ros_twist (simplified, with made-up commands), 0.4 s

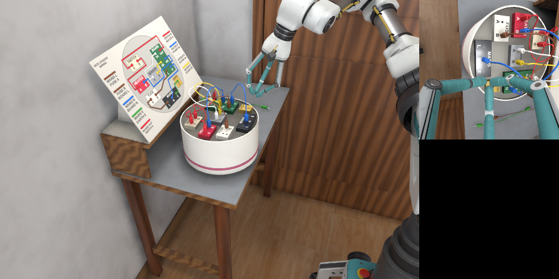R 536 -214 1004, 36 2 -93, 78 -55 29, 5, tips 0 -11 198, 7 4 197, -7 4 197. Base. Camera 339 714 1553, 29 -73 -61, -94 -32 -7

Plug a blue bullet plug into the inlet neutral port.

twist: {linear: {x: 0.129, y: -0.013, z: -0.015}, angular: {x: 0.21, y: -0.06, z: -0.04}}
gripper: {position: 0.017}
thumb: {thumb_x: 0.000, thumb_y: 0.000, thumb_z: 0.002}
index: {index_x: 0.007, index_y: 0.003, index_z: 0.003}
middle: {middle_x: -0.002, middle_y: 0.001, middle_z: 0.003}
cmd_vel: {linear: {x: 0.000, y: -0.001}, angular: {z: 0.001}}
